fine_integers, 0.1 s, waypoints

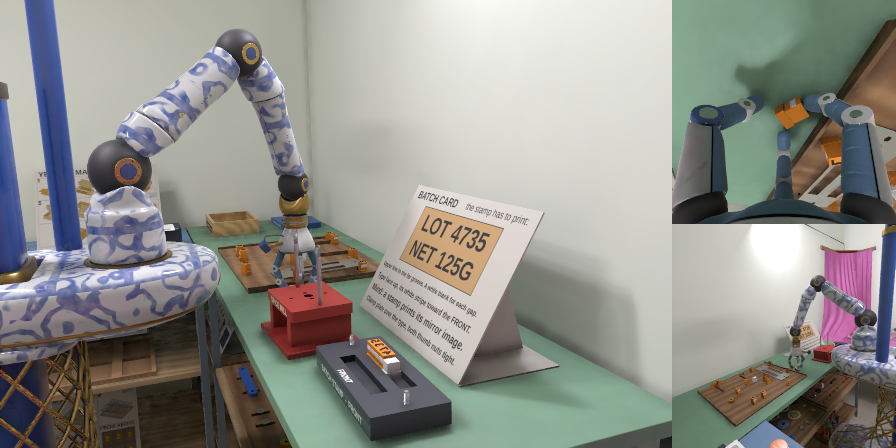R 433 169 18, 0 0 -100, 16 99 0, 52, tips 0 -34 146, 29 17 146, -30 17 146. Base. Camera 98 -1133 422, 31 93 -18, 95 -32 -3
43297,16919,1813,-2539,-31308,-10,5231,0,-3402,14638,2936,1726,14623,-2986,1707,14630,0,0,0

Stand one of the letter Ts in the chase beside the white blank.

42499,17823,1587,-2539,-31308,-11,4389,0,-3002,14638,2536,1526,14623,-2586,1507,14630,-12,21,4
